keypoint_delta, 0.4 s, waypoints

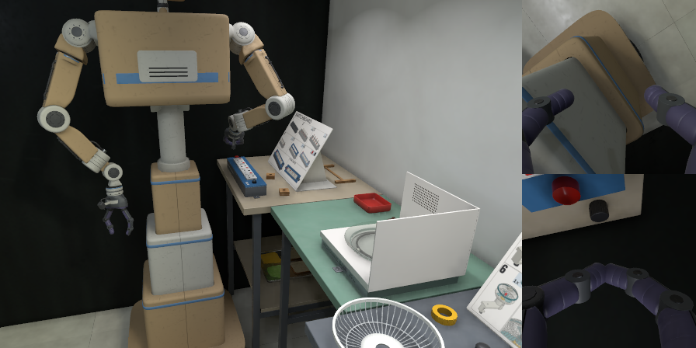R -140 474 1774, -18 64 75, -98 -18 -9, 0, tips 0 -9 141, 0 1 142. L -542 699 1281, 7 98 -16, -95 11 28, 58, tips 0 38 146, 0 -37 147. Base. Camera 1454, 0 34 94, 100 -1 0

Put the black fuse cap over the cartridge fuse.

R490484546562545464453531457t500473504i500534506 L500500500496500502504499499t500501500i500499500 B500500500
